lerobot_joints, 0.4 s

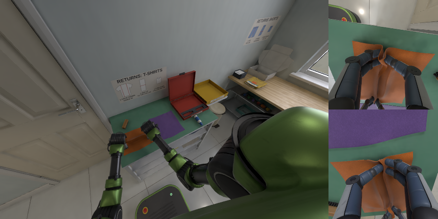R joints -16 6 96 -14 -64 -159, 554 -110 795, 0 0 -100, -100 6 0, 3, tips 0 -9 142, 12 11 145, -12 11 145. L joints -19 7 95 -16 -65 -155, 552 88 795, 0 0 -100, 100 8 0, 3, tips 0 9 142, 12 -11 145, -12 -11 144. Torso joints 612. Base. Camera 103 -34 1615, 60 -29 -75, -43 -90 0
{"right_j1.pos": -16.0, "right_j2.pos": 5.8, "right_j3.pos": 96.3, "right_j4.pos": -13.8, "right_j5.pos": -64.3, "right_j6.pos": -159.0, "right_grip.pos": 2, "right_thumb_x.pos": 0.0, "right_thumb_y.pos": -8.7, "right_thumb_z.pos": 142.2, "right_index_x.pos": 11.5, "right_index_y.pos": 11.3, "right_index_z.pos": 144.6, "right_middle_x.pos": -11.5, "right_middle_y.pos": 10.9, "right_middle_z.pos": 144.7, "left_j1.pos": -19.1, "left_j2.pos": 6.7, "left_j3.pos": 95.2, "left_j4.pos": -16.4, "left_j5.pos": -65.4, "left_j6.pos": -154.5, "left_grip.pos": 2, "left_thumb_x.pos": 0.0, "left_thumb_y.pos": 9.2, "left_thumb_z.pos": 142.0, "left_index_x.pos": 11.5, "left_index_y.pos": -10.8, "left_index_z.pos": 144.6, "left_middle_x.pos": -11.5, "left_middle_y.pos": -11.0, "left_middle_z.pos": 144.4, "t1.pos": 611.7, "forward.pos": 0.0, "left.pos": 0.0, "turn_left.pos": 0.0}

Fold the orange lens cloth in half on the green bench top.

{"right_j1.pos": -16.2, "right_j2.pos": 5.6, "right_j3.pos": 99.4, "right_j4.pos": -13.6, "right_j5.pos": -67.1, "right_j6.pos": -159.6, "right_grip.pos": 0, "right_thumb_x.pos": 0.0, "right_thumb_y.pos": -4.7, "right_thumb_z.pos": 141.1, "right_index_x.pos": 11.5, "right_index_y.pos": 7.4, "right_index_z.pos": 143.6, "right_middle_x.pos": -11.5, "right_middle_y.pos": 7.0, "right_middle_z.pos": 143.5, "left_j1.pos": -19.2, "left_j2.pos": 6.6, "left_j3.pos": 98.1, "left_j4.pos": -16.2, "left_j5.pos": -68.1, "left_j6.pos": -155.3, "left_grip.pos": 0, "left_thumb_x.pos": 0.0, "left_thumb_y.pos": 5.0, "left_thumb_z.pos": 141.2, "left_index_x.pos": 11.5, "left_index_y.pos": -6.1, "left_index_z.pos": 143.8, "left_middle_x.pos": -11.5, "left_middle_y.pos": -6.5, "left_middle_z.pos": 143.5, "t1.pos": 611.6, "forward.pos": 0.0, "left.pos": -0.2, "turn_left.pos": 0.0}
